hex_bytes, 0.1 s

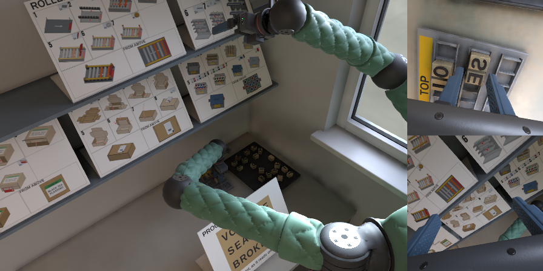R 57 498 982, -61 51 60, 79 46 41, 110. L -1 1403 1227, 0 100 0, 55 0 -84, 36. Base. Camera 1442, -3 67 74, 100 5 0

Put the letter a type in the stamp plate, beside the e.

80080080080080080000082381378B7F980381CAC4800800800
